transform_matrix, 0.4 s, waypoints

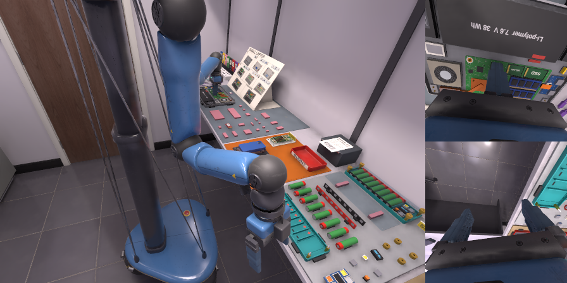R 238 -534 86, 12 -22 -97, 89 46 0, 94. L 341 543 24, 1 1 -100, -12 99 1, 0. Base. Camera 33 -763 602, 18 79 -59, 98 -21 3
right matrix: -0.440 0.890 0.118 0.238 0.862 0.455 -0.222 -0.534 -0.251 0.004 -0.968 0.086; gripper: 0.094
left matrix: -0.993 -0.116 0.008 0.341 -0.116 0.993 0.008 0.543 -0.009 0.007 -1.000 0.024; gripper: 0.000
base: 0.000 0.000 0.000

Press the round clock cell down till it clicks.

right matrix: -0.440 0.890 0.116 0.241 0.861 0.455 -0.225 -0.531 -0.254 0.001 -0.967 0.088
left matrix: -0.995 -0.102 0.001 0.356 -0.102 0.995 -0.001 0.548 -0.001 -0.001 -1.000 0.044
